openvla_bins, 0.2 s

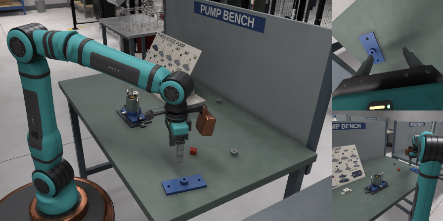R 32 130 1027, 0 88 48, -23 -46 85, 82. Camera 694, 0 -88 -47

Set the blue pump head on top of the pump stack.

140 150 109 128 121 124 189
